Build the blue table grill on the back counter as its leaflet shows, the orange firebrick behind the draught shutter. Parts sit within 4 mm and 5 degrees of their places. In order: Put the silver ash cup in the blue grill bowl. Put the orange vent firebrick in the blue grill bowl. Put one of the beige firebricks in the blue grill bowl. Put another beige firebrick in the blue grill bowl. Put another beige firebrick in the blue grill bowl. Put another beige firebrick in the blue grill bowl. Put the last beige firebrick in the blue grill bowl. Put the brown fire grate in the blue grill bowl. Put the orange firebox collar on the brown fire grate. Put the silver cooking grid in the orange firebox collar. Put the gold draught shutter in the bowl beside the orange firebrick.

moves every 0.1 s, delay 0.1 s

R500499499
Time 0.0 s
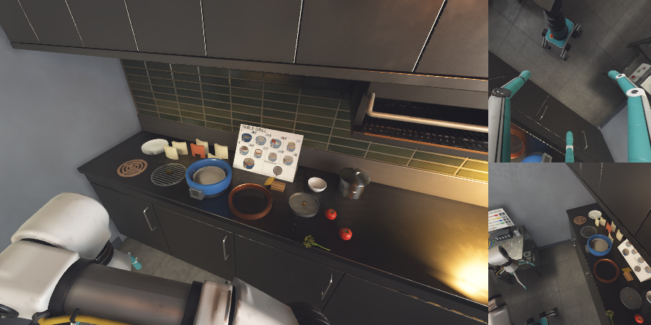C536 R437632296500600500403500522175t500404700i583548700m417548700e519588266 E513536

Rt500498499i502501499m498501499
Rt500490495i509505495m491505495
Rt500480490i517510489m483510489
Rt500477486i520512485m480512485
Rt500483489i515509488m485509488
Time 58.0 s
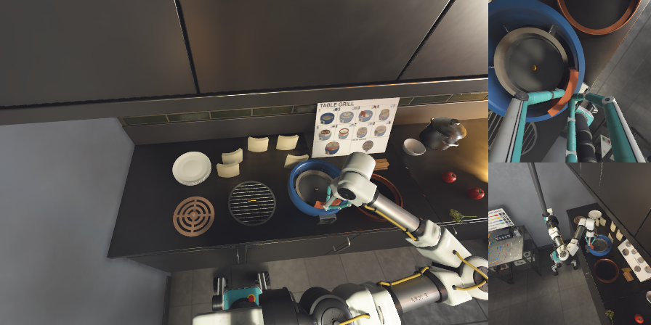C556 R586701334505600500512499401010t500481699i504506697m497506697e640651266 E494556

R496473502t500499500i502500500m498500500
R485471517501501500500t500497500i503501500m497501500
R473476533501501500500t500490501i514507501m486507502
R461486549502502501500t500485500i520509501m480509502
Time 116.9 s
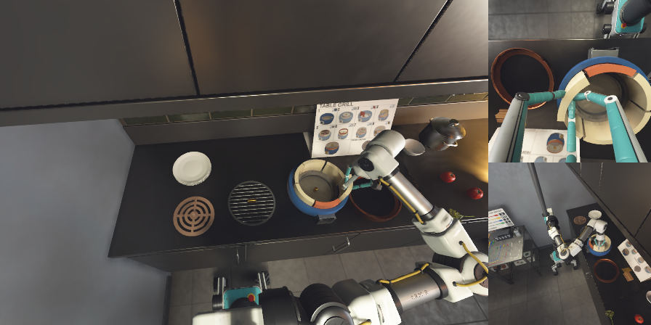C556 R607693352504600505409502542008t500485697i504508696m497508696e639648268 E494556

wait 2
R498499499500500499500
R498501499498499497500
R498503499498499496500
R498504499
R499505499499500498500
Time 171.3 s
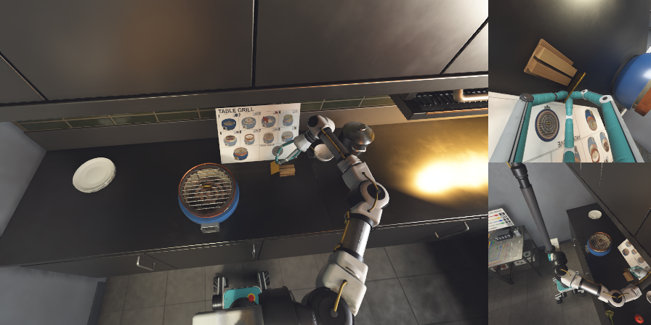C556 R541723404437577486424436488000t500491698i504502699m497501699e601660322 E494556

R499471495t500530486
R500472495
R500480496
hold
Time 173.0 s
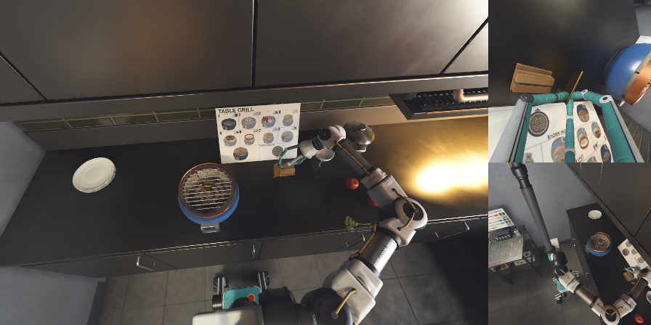C556 R543715388434575504426433506000t500493697i504502699m498502699e627656296 E494556

R500503442500522507500
R500505449500519507500
R500509458500516506500
R499513468500513504500
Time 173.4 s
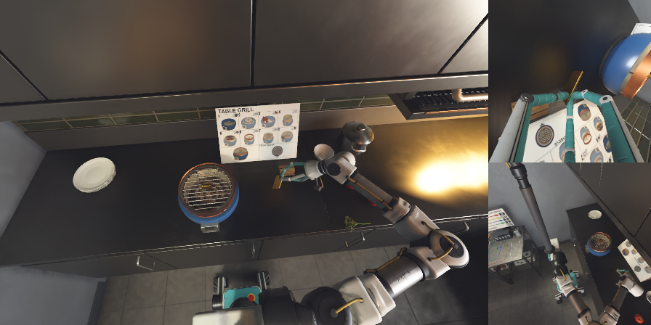C556 R543716372431569522434428523000t500493697i504502699m498502699e637656274 E494556

R499516476500510503500
R500516483500506502500
R501513488500504502500
R502510492
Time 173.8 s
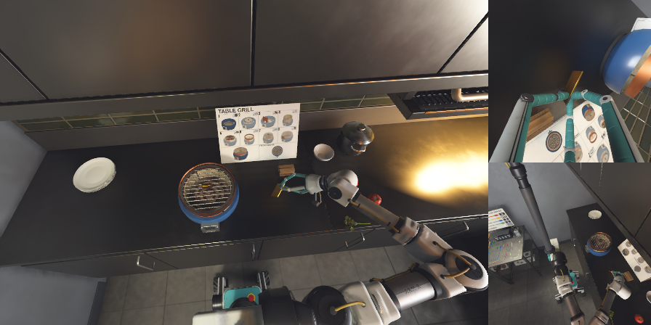C556 R543722365432567529440426530000t500493697i504502699m498502699e640657266 E494556

R502508495
R502505497
hold
hold
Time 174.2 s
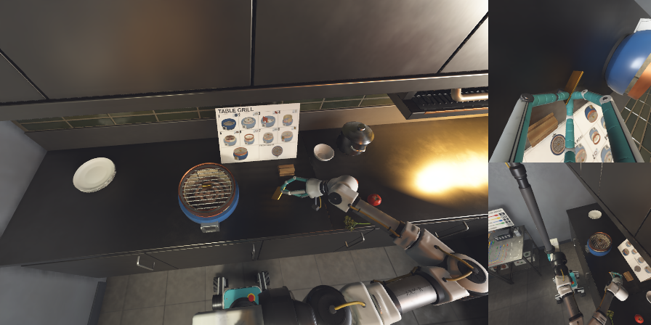C556 R544725364432566530441425531000t500493697i504503699m498502699e640657265 E494556

hold
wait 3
R498499499
hold
hold
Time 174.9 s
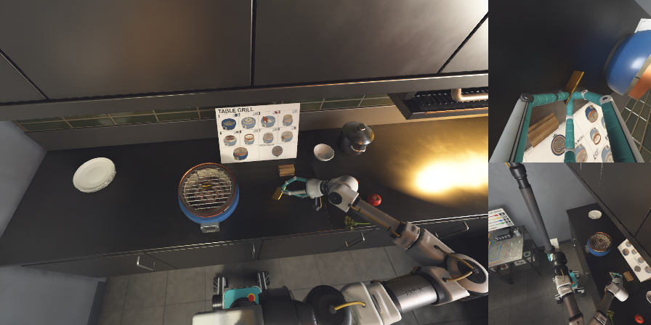C556 R545725364432566530441425531000t500493697i504503699m498502699e640657265 E494556

hold
R499500499500500499500t500522491i471483484m529483483
R500501498t500507497i490494495m510494495
R501503498t500499500i501500500m499500500
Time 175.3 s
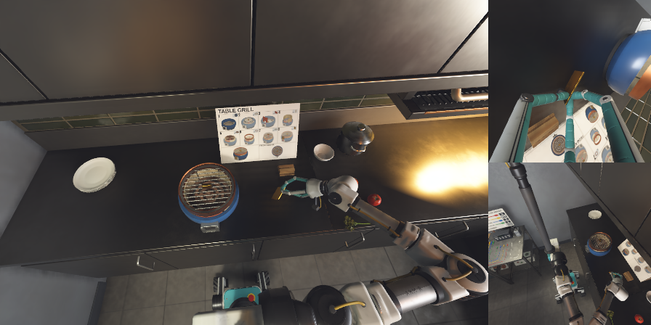C556 R545725364432567530441426531000t500492697i504503699m497502699e640657265 E494556

R502505497t500499500i501500500m499500500
R503506497t500499500i501500500m499501500
R504507497t500499500i501500500m499501500
R503506497t500495500i505503500m495503500
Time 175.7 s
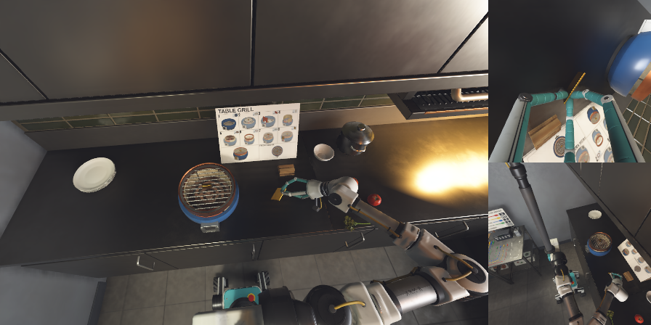C556 R546727364432567530441426531004t500489698i507504700m495504700e640657264 E494556

R503505497t500487501i512507500m486508500
R506502495t500488501m487507500
R510499493t500492501m492504500
R513496492500499499500t500498501i502501500
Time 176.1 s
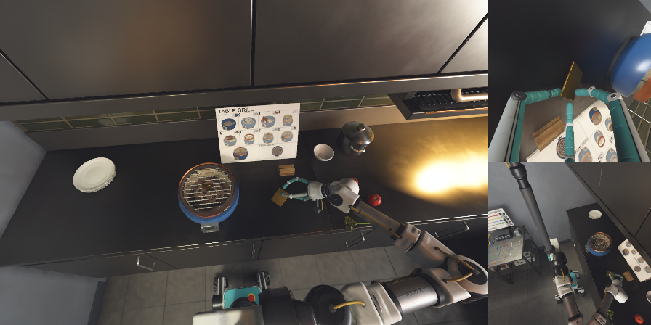C556 R548729362432567530441426531032t500476699i518511700m481511700e640657262 E494556

R514493493500497498500t500501501
R511489496501488495500t500503500
R508486498502478492500t500503500
R505484500502471490500
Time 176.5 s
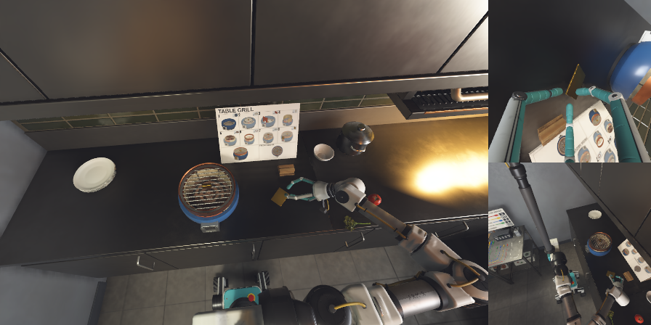C556 R553727361432570523434428523031t500478700i519511700m481511700e640656263 E494556

R502483502503467490500
R501483505502466492500
R499485507502465494500e484497550
R497487510502465495500e479499554
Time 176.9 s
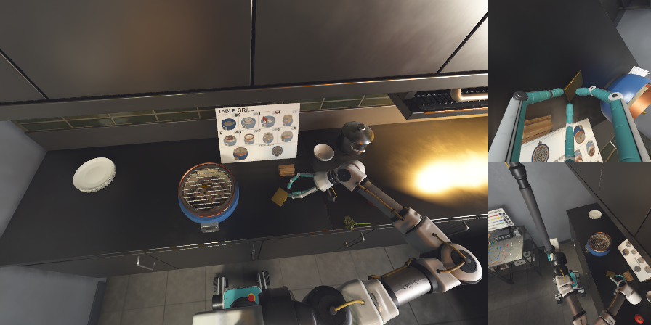C556 R554722361435576500424435493031t500478700i519511700m481511700e636657277 E494556

R495490513502465496500e475498556
R493492515501465498500e470501558
R492495517500466500500e465501559
R492496517500469501500
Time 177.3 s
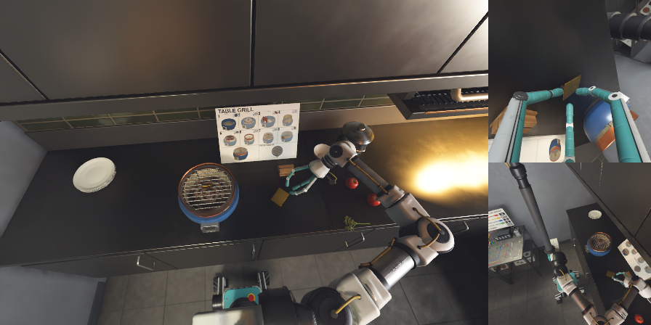C556 R553720364442578475432437462031t500478700i519511700m481511700e627656296 E494556

R493497514500473502500
R495497508500482501500
R497498503
hold
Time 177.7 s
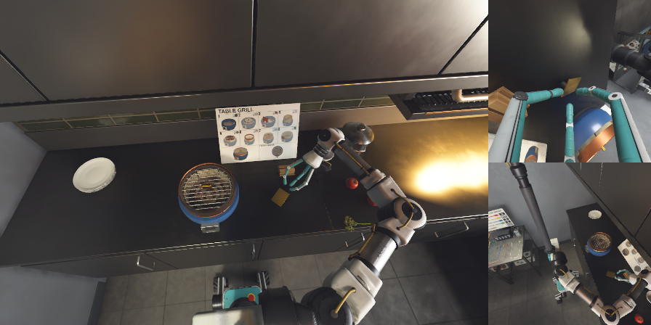C556 R552719367448577462444436447031t500478700i519511700m481511700e619657307 E494556

hold
hold
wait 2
R499507494500500500500
R499515490
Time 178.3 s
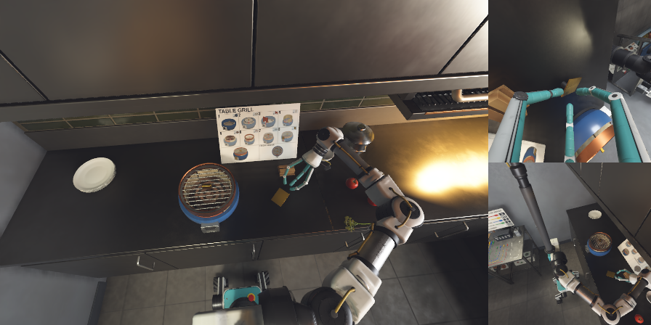C556 R552720367449577462444436447031t500478700i519511700m481511700e619657307 E494556

R499522486500499500500
R498523485500499500500
R495519485
R491514486500499500500
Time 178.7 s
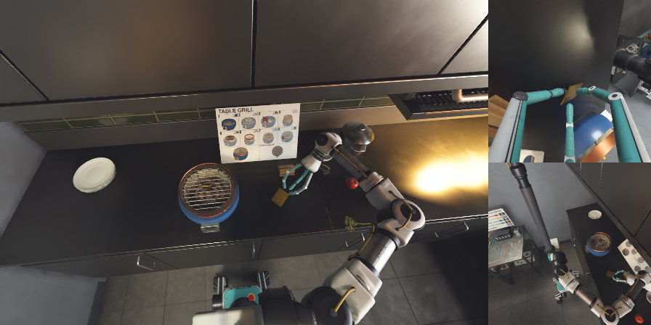C556 R552727363449577461445436446031t500478700i519511700m481511700e621660305 E494556

R487509486
R487506488
R490503491
hold
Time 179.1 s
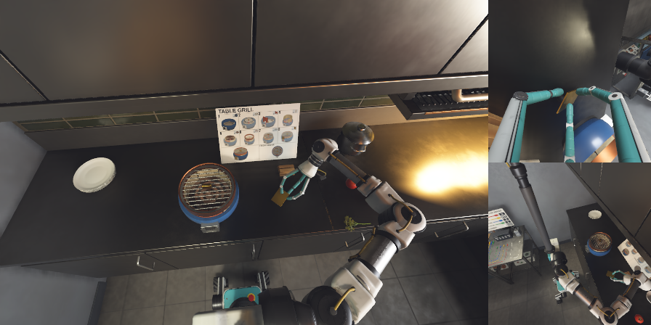C556 R548730359449577461445436446031t500478700i519511700m481511700e621661303 E494556

hold
hold
R499498499t500503500i497498500m503498500
Rt500505500i495497500m505497500
Rt500505500
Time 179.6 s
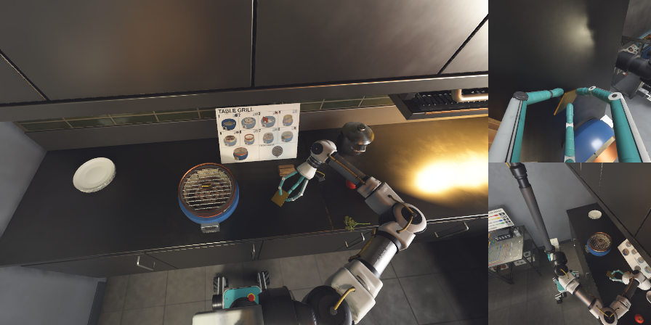C556 R547731358449577461445436446027t500480700i517510700m483510700e622661303 E494556

R499498499t500505500i495497500m505497500
Rt500505500i495497500m505497500
Rt500505500i495497500m505497500
Rt500505500i495497500m505497500
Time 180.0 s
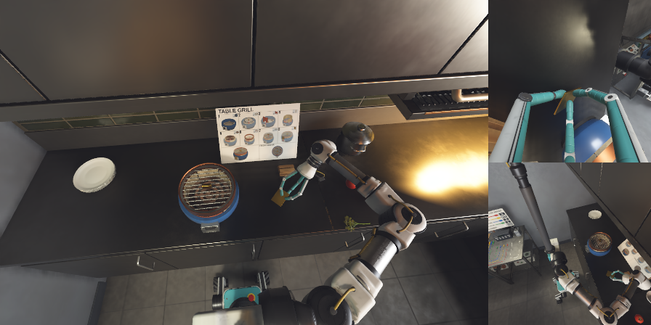C556 R547730358449577461445436446012t500487700i510506700m489506700e622661303 E494556

R499498498t500500499i495497500m505497500
Ri495497500m505497500
Rt500500499i495496499m505496499
R499497499t500509498i492494496m508494496
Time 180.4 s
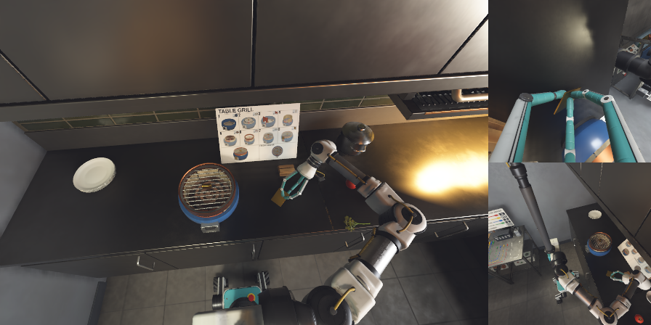C556 R547730358449577460445436446006t500486699i506504700m494504700e622661303 E494556

R499495499t500521492i478486487m522486487
R499490499t500532486i465479478m535479478e500495501
R499485499t500533485i463478476m537478476e500493501
R500479499
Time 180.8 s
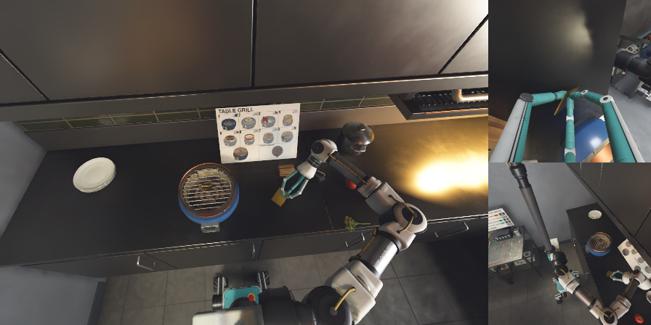C556 R547728358449576460446436446000t500491698i503503698m497503698e622660303 E494556

R500475499
R499472499t500528487
R498472499
R498479499t500527488
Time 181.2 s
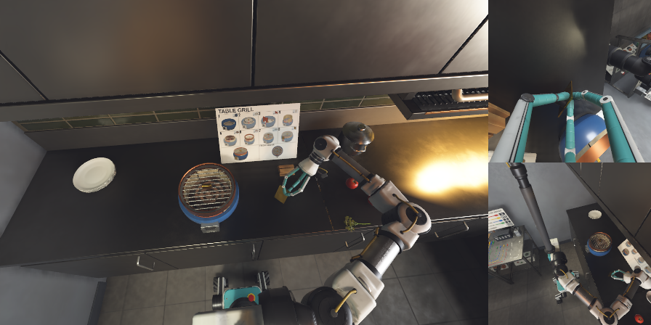C556 R548720358449577461445436446000t500494697i503503698m497503698e622657303 E494556

R499488499
hold
hold
hold
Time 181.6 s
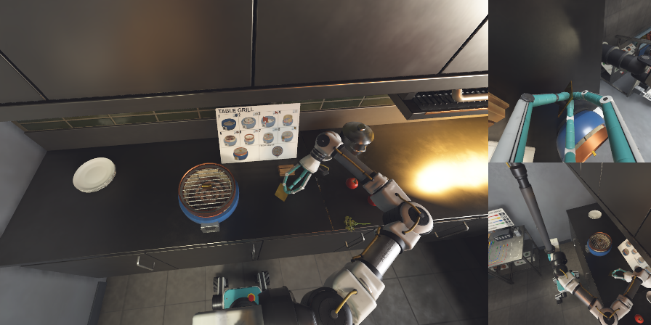C556 R548717358449577461445436446000t500494697i503503698m497503698e622656303 E494556

R497491498
R494483495499501499500
R485478488498508492500
R475477480496516484500e503485496
R466478473495523478500e503482496
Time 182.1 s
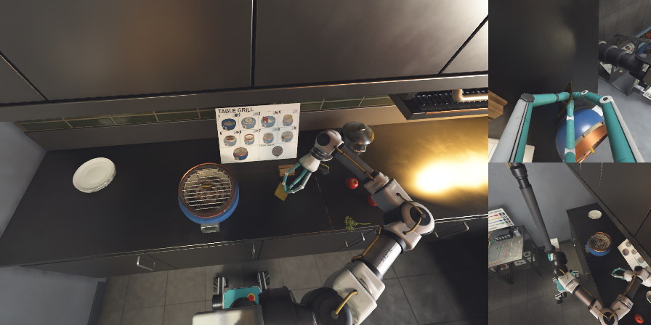C556 R545712356451578462440438450000t500494697i503503698m497503698e623654302 E494556

R460480469494526476500e498480501
R458481467495528476500e497480503
R457481467497530476500
R457483466498531477500
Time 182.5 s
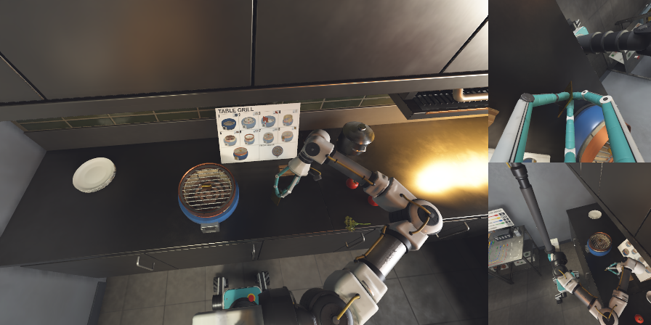C556 R533706347464588470413457475000t500494697i503503698m497503698e621646303 E494556

R457483467499531478500
R457483467500532479500
R457483467501533479500e471468523
R457483466503533480500e465463524
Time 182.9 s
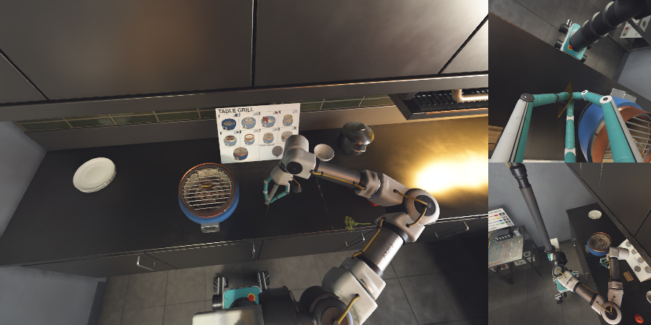C556 R520702337480596480402481510000t500494697i503503698m497503699e614637310 E494556

R457483466504533481500e458458524
R457484466506533482500e452456523
R457485467507534483500e444454521
R457486468509534484500e437451517
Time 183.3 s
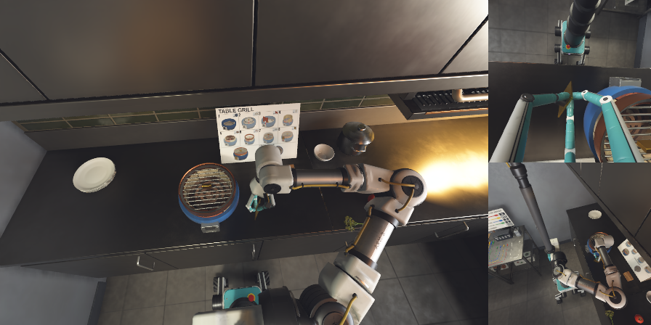C556 R507697326496599490411501546000t500494697i503503698m497503699e597622319 E494556

R456488470511534485500e430450512
R455490472512534486500e424451507
R453493473513534487500e418454501
R452496476515534488500e414457494
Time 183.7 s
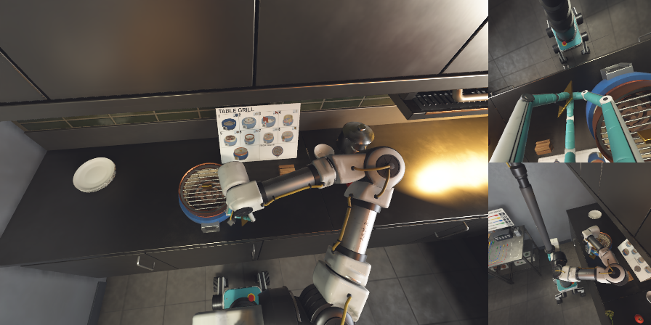C556 R494693318512599501436507577000t500494697i503503698m497503699e570604323 E494556

R451499478516533489500e410462487
R451502480517532490500
R451503482518530491500
R458504486516526493500
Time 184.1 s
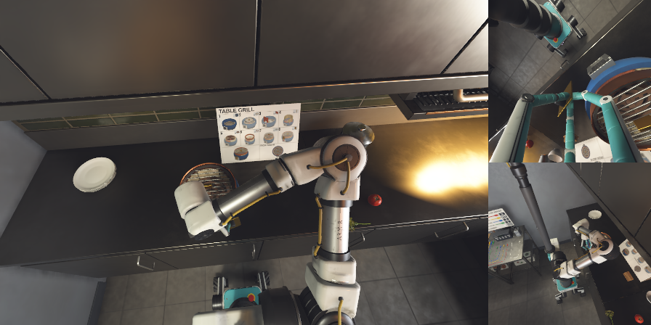C556 R479693311528595511470497595000t500494697i503503698m497503699e539593317 E494556

R467504490513520495500
R481502494508512498500
R491501497504506499500
R498500498502502500500
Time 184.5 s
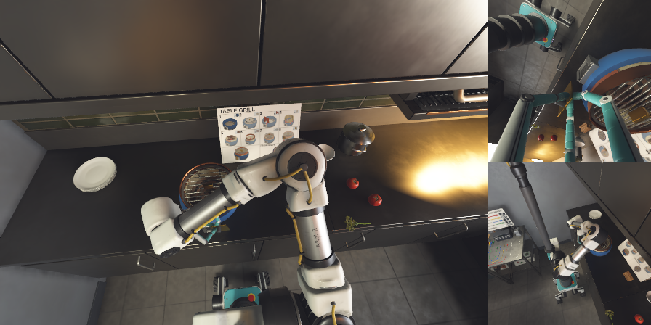C556 R471694309537591517491485598000t500494697i503503698m497503699e526590312 E494556

hold
R500499499
hold
hold
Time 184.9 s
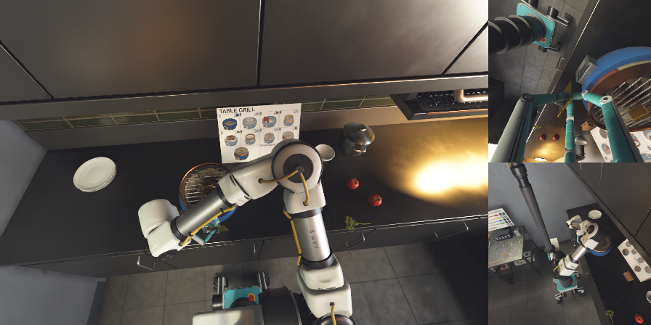C556 R470694309537591518492484598000t500494697i503503698m497503699e525590312 E494556

R491500503499498500500
R482501507497497500500
R475502510496496500500
R473503512495495500500
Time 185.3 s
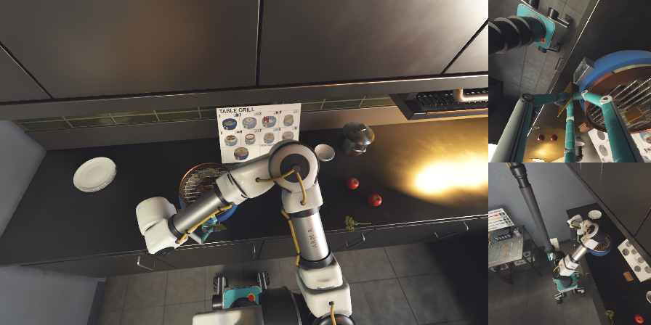C556 R465695311536592516490487599000t500494697i503503698m497503699e522592313 E494556

R478505510
R485508507498497500500
hold
R496503501
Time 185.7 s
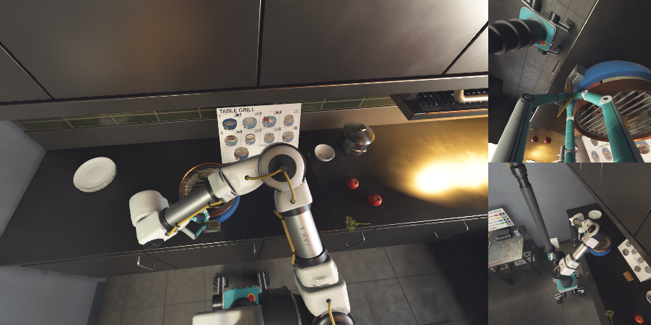C556 R460697314536592515486490599000t500494697i503503698m497503699e518597315 E494556

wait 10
R500499498
hold
hold
hold
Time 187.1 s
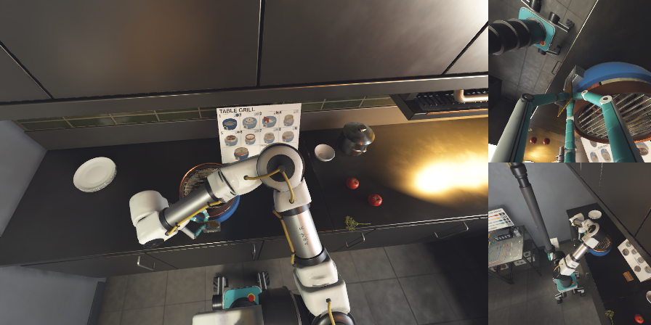C556 R460697314536592515486490598000t500494697i503503698m497503699e518597315 E494556

R499499499
R499501499
R499503499
R499505499
R499506499
R498505501
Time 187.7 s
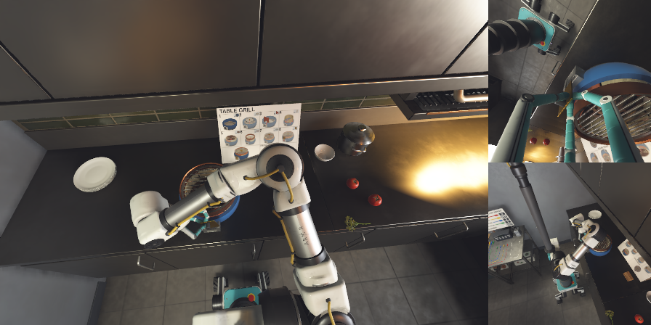C556 R460699314536592515486490598000t500494697i503503698m497503699e518598316 E494556

R498504502499500500500
R496502502
R495501501
R494500500
